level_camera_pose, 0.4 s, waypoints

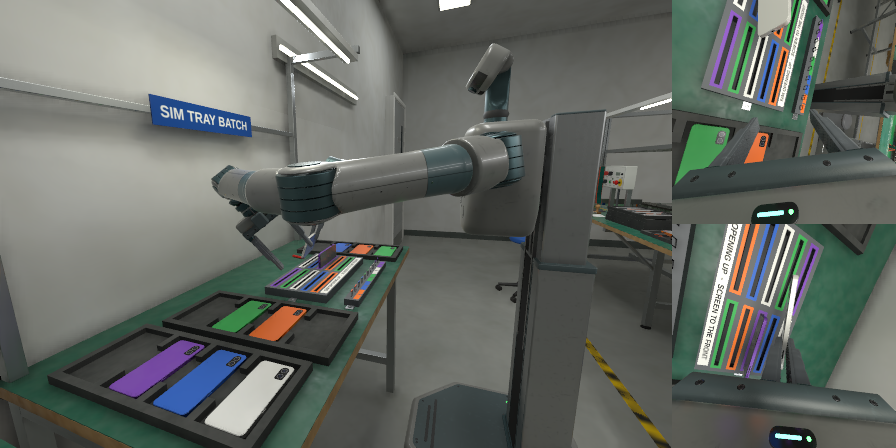R -87 249 1094, -32 95 2, -93 -32 15, 8. L -124 239 819, 58 80 17, 80 -60 7, 95. Base. Camera 1193, 0 19 98, 100 2 0
R478562524468595502407468515008 L469560455558580517580440507095 B500500500

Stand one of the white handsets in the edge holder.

R478572545482598507408480535000 L445577438515599501596486475095
